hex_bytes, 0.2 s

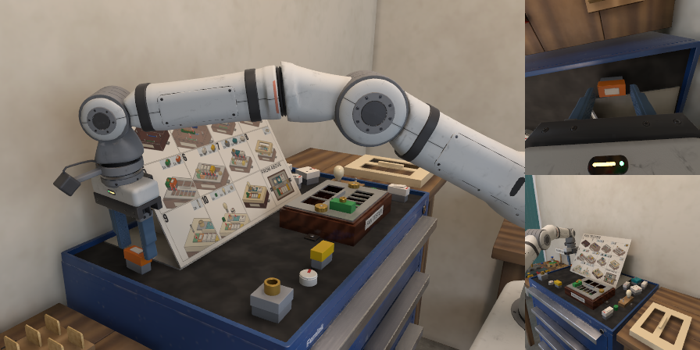R -205 345 697, 7 99 9, -79 0 61, 57. Camera 389, 0 30 95, 100 -1 0

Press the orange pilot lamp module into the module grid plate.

8007FE8188008008007BB
